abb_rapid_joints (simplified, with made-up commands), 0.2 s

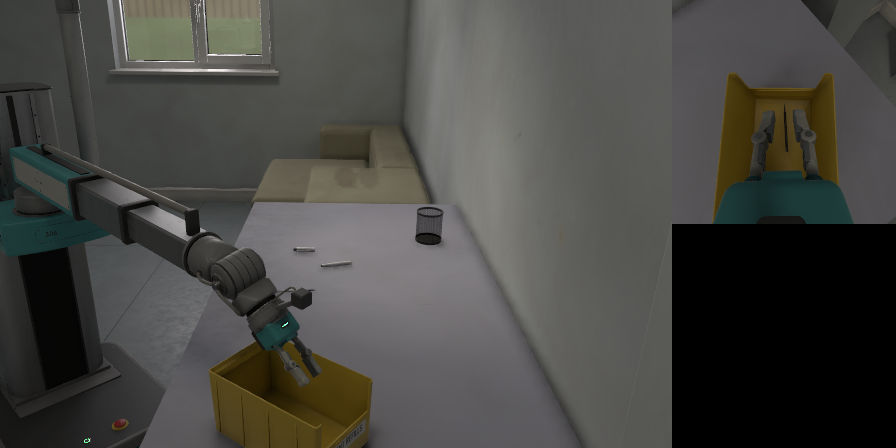R joints -1 199 202 11 -46 164, 1066 45 152, 69 15 -71, 22 -98 1, 20. Torso joints 540. Camera 1652 -460 703, -67 65 -36, 69 72 1
MoveAbsJ [-1.0,198.7,202.1,11.0,-45.9,164.0], v10, fine, tool0;
g_MoveTo 20.0;
Set_torso [539.7];

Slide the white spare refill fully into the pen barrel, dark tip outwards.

! wait
